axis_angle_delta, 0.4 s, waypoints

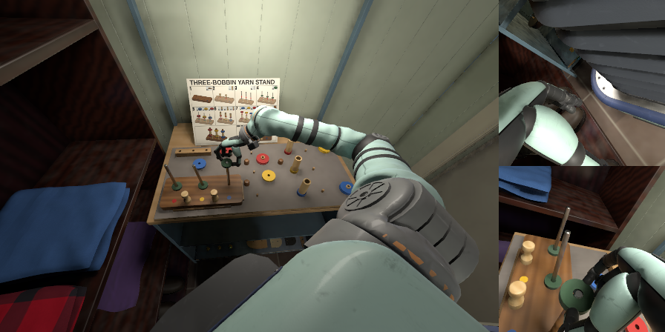R 427 -215 983, -19 32 -93, 87 50 0, 20, tips 14 16 91, 14 61 92, 5 38 54. L 39 246 467, -25 13 -96, -85 44 28, 81, tips 13 10 103, 18 -89 104, 3 -90 105. Base. Head -36 48. Camera 86 -47 1435, 50 -39 -77, -58 -81 4

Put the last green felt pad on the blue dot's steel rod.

right position: 0.0 0.0 -6.3; gripper: 0.6; thumb: 0.0 0.4 -0.2; index: 0.1 -0.4 -0.1; middle: 0.0 0.0 0.1
left position: 0.0 0.0 0.0; thumb: 0.0 0.0 0.0
base: 0.0 0.0 0.0
